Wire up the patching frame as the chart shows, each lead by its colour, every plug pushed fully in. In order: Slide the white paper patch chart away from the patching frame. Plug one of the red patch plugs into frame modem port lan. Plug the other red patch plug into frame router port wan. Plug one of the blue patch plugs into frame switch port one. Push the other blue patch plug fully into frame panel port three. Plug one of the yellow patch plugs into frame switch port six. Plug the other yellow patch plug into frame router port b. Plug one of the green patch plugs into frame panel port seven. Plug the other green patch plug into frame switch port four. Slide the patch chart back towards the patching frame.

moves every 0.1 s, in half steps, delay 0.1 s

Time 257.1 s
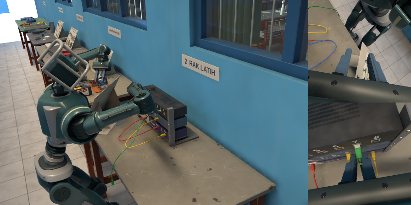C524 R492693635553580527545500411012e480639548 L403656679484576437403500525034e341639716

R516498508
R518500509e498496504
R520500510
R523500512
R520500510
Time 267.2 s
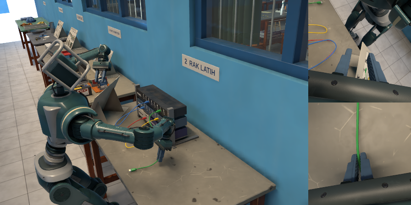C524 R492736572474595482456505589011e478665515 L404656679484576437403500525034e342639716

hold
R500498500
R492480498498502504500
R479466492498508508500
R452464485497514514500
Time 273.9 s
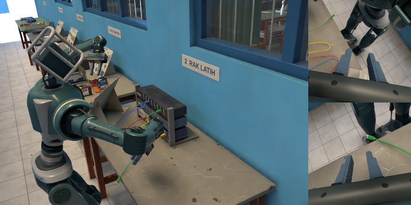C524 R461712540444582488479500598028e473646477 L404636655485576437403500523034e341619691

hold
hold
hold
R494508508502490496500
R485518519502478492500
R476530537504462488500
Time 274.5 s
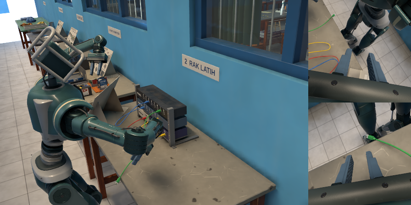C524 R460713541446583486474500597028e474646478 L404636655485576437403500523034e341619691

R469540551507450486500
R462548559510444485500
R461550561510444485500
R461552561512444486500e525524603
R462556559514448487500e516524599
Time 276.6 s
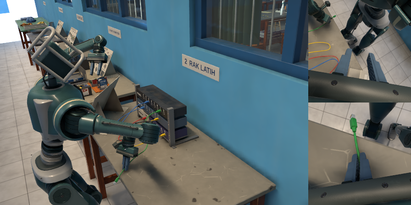C524 R447741564482594471416500553004e484660517 L404636655485576437403500523034e341619691

R502494501499498502500
R503488499496496503500
R506478497494494503500
R511470492493492505500
R523468487493490505500
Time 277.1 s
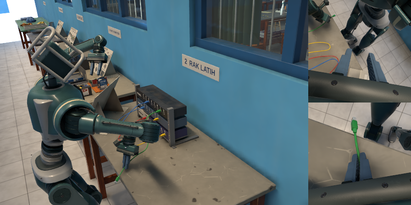C524 R447738563481593467414500551004e484659517 L404636655485576437403500523034e341619691

R532474483491490504500
R538486479492492503500
R542500479
R541512481497498501500
R539520482
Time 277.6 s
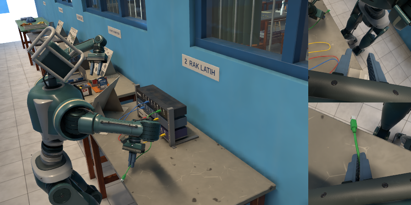C524 R457734558480590461411500545004e485655514 L404636655485576437403500523034e341619691

R530526486
R522528491e499504497
R513524496
R505514498501500498522
R501506498
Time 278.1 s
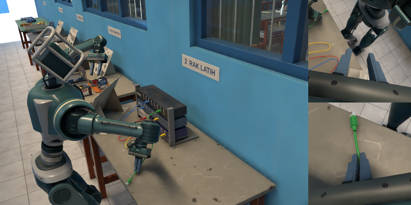C524 R463740555480590460411500545004e485656512 L404636655485576437403500523034e341619691

R501502498
hold
hold
hold
hold
hold
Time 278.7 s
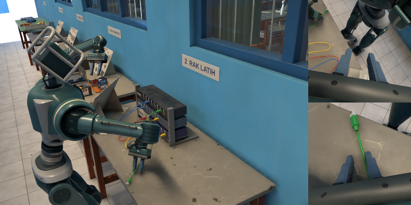C524 R463741555481590461411501545026e485657511 L404636655485576437403500523034e341619691

R497500492499504502500
R496500482498510504503
R492500471496514503500
R489500465495518502500
R488500462495520502500
R489500460496518503500
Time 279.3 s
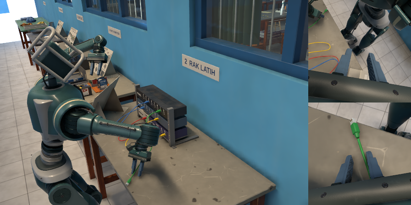C524 R461741550475589461415500553029e484657506 L404636655485576437403500523034e341619691

R491502461496512503500
R492502464499504502503
R495500470
R495500475500500500500
R497500480
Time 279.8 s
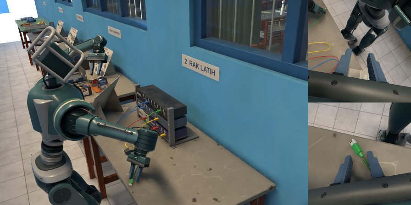C524 R459741540471588462420500561032e481656496 L404636655485576437403500523034e341619691

R497502485
R497504492
R499506497
hold
hold
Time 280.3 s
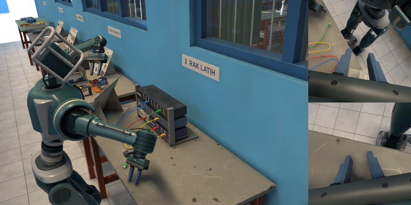C524 R458742537470587462421500561032e480656493 L404636655485576437403500523034e341619691

hold
hold
hold
hold
hold
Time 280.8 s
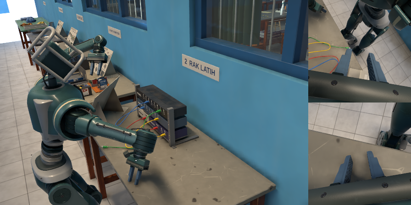C524 R458742537470587461421500561032e480656494 L404636655485576437403500523034e341619691

hold
hold
hold
hold
hold
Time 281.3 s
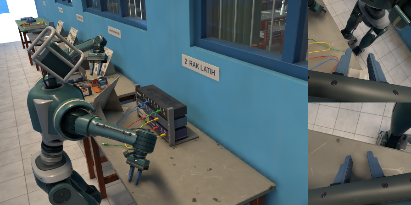C524 R458742537470587461421500561032e480656494 L404636655485576437403500523034e341619691

hold
hold
hold
R499498502
R496486507500506500500
R490472520500514500497
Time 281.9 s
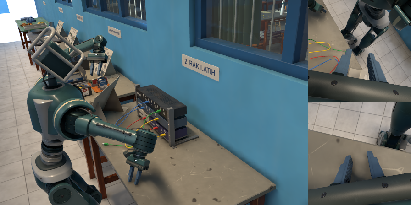C524 R458742537470587462421500561032e480656494 L404636655485576437403500523034e341619691

R474464550497524501500e511490531
R456466581496532503500
R446474600498536504500
R444482604498536504500
R445486606498536504500e509518579
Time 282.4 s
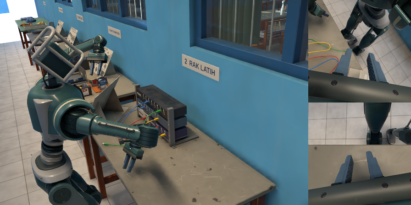C524 R448734556460586469439500579029e483656503 L404636655485576437403500523034e341619691

R444486608498536504500e506512580
R443486610498538504500
R446486609499536502500
R446488609501536503500
R443488610500538504500e486516574
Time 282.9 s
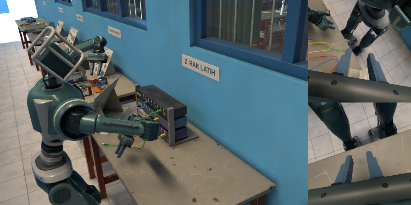C524 R434730585450585483468500595029e484661524 L404636655485576437403500523034e341619691

R445488611500538504500e484510575
R447486610501536503500e479508575
R448488608501536503500e476508573
R448492608501536503500
R452502601501536503500
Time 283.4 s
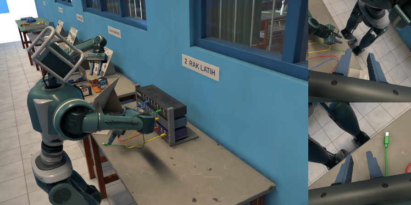C524 R419727614444583501502500600029e479664545 L404636655485576437403500523034e341619691

R458514586501534503500
R473526556501528503500
R491528527502518501500
R501520507
hold
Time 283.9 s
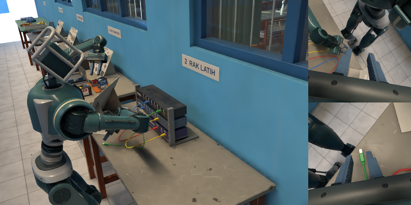C524 R412731630444582514525500597029e472669556 L404636655485576437403500523034e341619691

R500502500
hold
R502504501500502500500
R508516497e501502498
R513532496e498510495
R508540497e492518498
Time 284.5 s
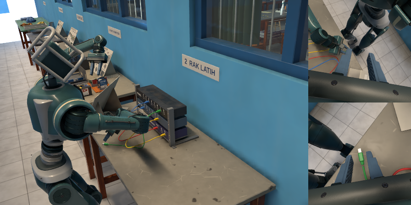C524 R412733630445582515526500597029e472670556 L404636655485576437403500523034e341619691

R497538501
R495526502
R497516501
hold
hold
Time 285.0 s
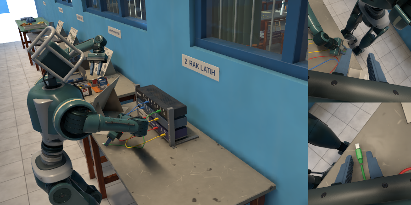C524 R413741630445582515526500597029e470674556 L404636655485576437403500523034e341619691

hold
R500502500
R500504500
hold
hold
hold
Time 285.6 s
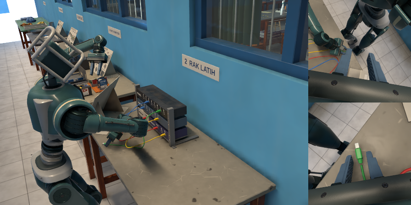C524 R413742630445582515526500597029e470674556 L404636655485576437403500523034e341619691

R500502500
R500506500
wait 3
R500500500
R500496500
R497496501
R493498501
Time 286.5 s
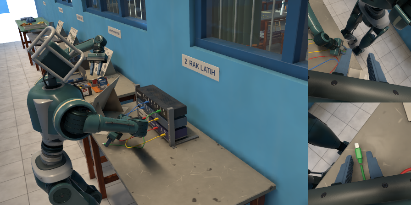C524 R413742630445582515526500597029e470674556 L404636655485576437403500523034e341619691

R490500502
R492500503
R495504502
R498506499
R500504500
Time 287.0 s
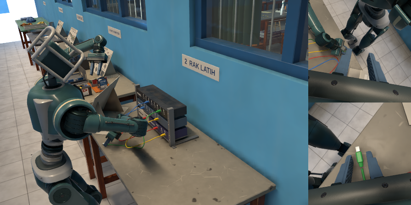C524 R411742631445582515526500597029e469674557 L404636655485576437403500523034e341619691

hold
hold
R500502500500500500471
hold
hold
hold
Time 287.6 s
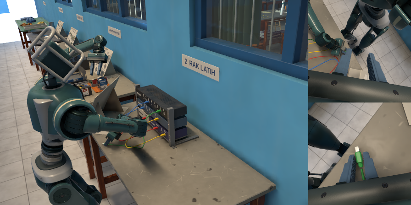C524 R411742631445582515526500597013e469675557 L404636655485576437403500523034e341619691

hold
hold
R501502498
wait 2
R502490488497492501500
R504476471493484501500
R511466440491476500500e524476481
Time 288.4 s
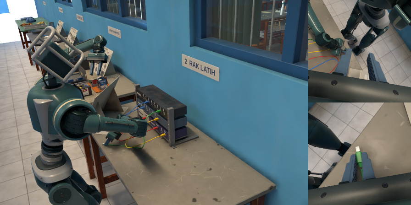C524 R411742630444582513524501597011e469674556 L404636655485576437403500523034e341619691

R517466407490466502500e534470466
R521470385487460502500e536472453
R526476381486460502500e531474453
R533480380485460499500e528472456
R541482382486460497500e526470455
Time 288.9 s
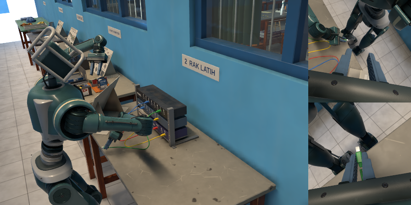C524 R416734606443581489495510599011e477668547 L404636655485576437403500523034e341619691

R547484383486460497500
R555486386486458497500
R561490392487458495500
R564492394488460494500e516466456
R569496394488460494500
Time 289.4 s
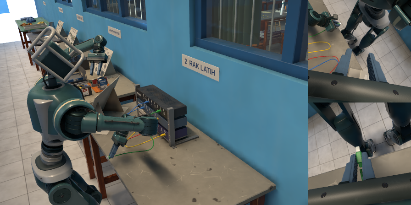C524 R428730575455580460460523589011e483661533 L404636655485576437403500523034e341619691

R572502396488460492500
R574512401488460492500
R578522405489460490500e503484463
R574536419489460490500e502492474
R563546436492462489500e499504488
